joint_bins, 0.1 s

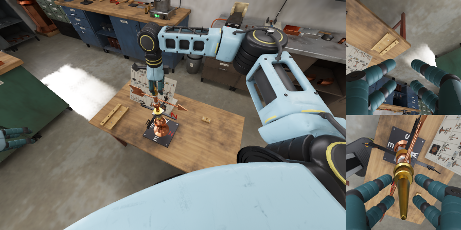R joints 98 26 -96 84 97 -88 80, 518 -91 459, 0 0 -100, 92 -39 0, 32, tips 19 -24 131, 19 24 131, -19 22 131, -19 -22 130. L joints 103 105 -100 127 77 -66 -65, 433 423 469, 50 0 -87, -1 100 0, 21, tips 19 19 131, 19 -19 131, -19 -19 131, -19 19 131. Torso joints 867. Base. Camera 118 -22 853, 51 -18 -84, -34 -94 0

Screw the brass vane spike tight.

126 125 130 122 127 127 81 70 128 128 128 128 128 128 128 128 128 128 128 128 128 128 128 128 128 128 128 49 128 128 128 128 128 128 128 128 128 128 128 128 128 128 128 128
